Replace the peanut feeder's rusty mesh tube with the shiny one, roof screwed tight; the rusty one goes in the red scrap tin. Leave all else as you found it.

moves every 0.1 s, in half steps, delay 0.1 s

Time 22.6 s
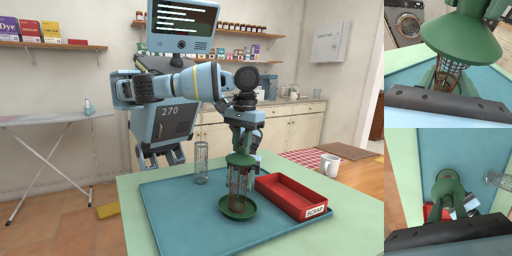C515 R537557394500600500422500563027e464512418 L536588391463542417409500541055e566570513

R499500498502386499500
R499500498500386500500
R501500497500386500500
R501500497502386499500
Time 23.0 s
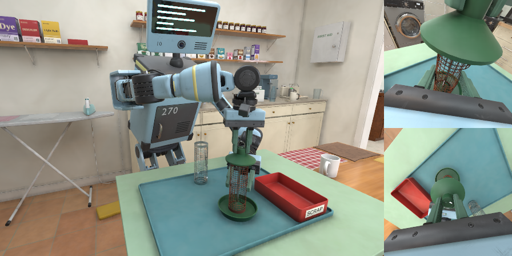C515 R537557394500600500404500472027e464512418 L536588391463542417409500541055e566570513

R502500499502386499500
R502500499501386497500
R502500499501386497500
R502500499502386499500
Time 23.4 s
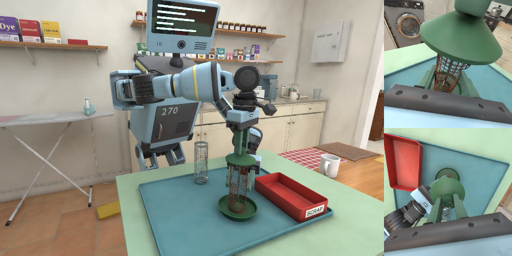C515 R536557393500600500449500414027e464512418 L536588391463542417409500541055e566570513

R502500499502386499500
R502500499502386499500
R502500499502386499500
R503500501502386499500
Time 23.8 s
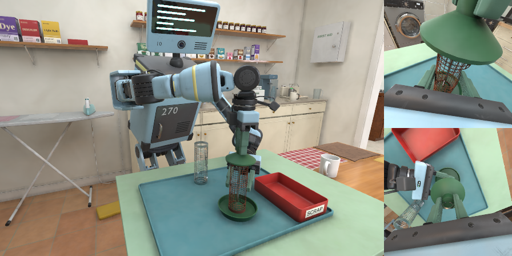C515 R536557393500600499532499405027e464512417 L536588391463542417409500541055e566570513

R503500501503386501500
R501498502503386501500
R501498502503386501500
R500498500503386501500
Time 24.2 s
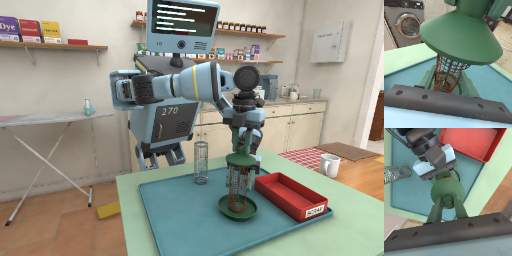C515 R537557393500600499592499461027e464512417 L536588391463542417409500541055e566570513

R501496502503386501500
R501496502503388501500
R501496502503386501500
R500494500502388499500
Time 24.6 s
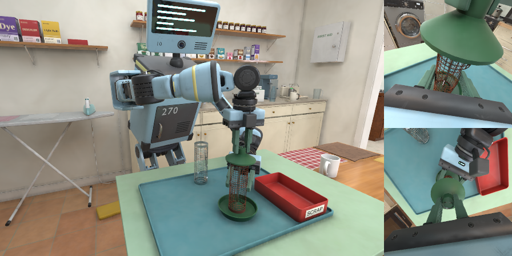C515 R537557393500600500590500544027e464512418 L536588391463542417409500541055e566570513

R500494500502424499500
R500494500500470500500
hold
hold
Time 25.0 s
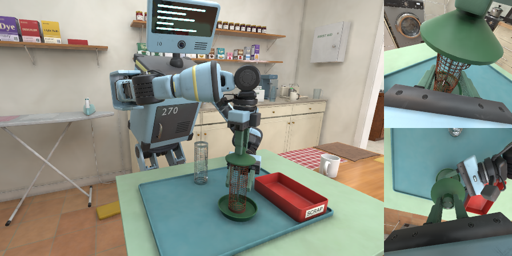C515 R537557393500600500562500579027e464512418 L536588391463542417409500541055e566570513

R500500500
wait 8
R500498500500548500510
R498498501500596500500
R498498501500612500500
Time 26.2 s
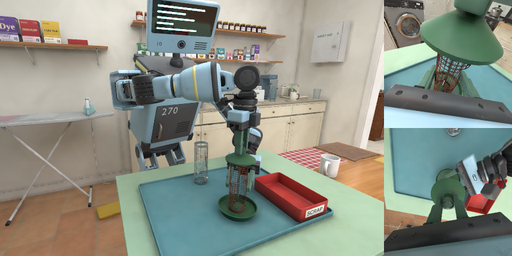C515 R537557393500600500579500561033e464512417 L536588391463542417409500541055e566570513

R500500500498614501500
R502504499498614501500
R502504499500614500500
R499502498500614500500
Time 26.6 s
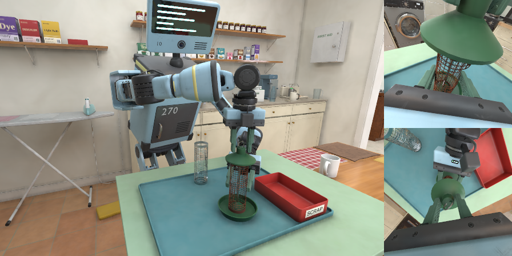C515 R537557394500600500596500471037e464513418 L536588391463542417409500541055e566570513

R499500498500614500500
R500500500498614501500
R500502500498614501500
R500502500500614500500
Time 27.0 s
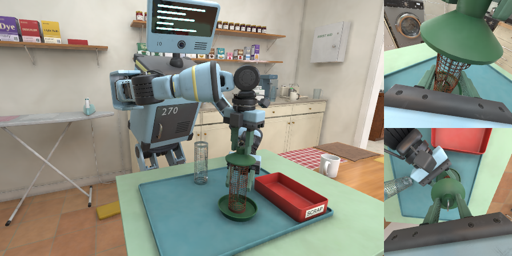C515 R537557394500600500541500409037e464513417 L536588391463542417409500541055e566570513

R499500498500614500500
R502500499498614501500
R502500499498612501500
R500500500500612500500
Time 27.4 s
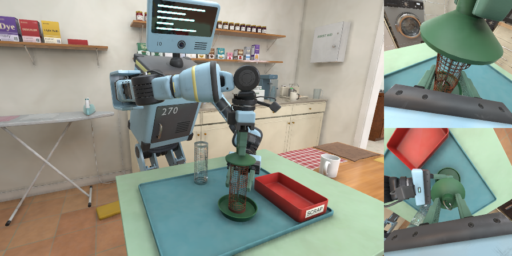C515 R537557394500600500468500405037e464513418 L536588391463542417409500541055e566570513

R499500498500614500500
R500500500498614501500
R500500500498614501500
R500500500500614500500
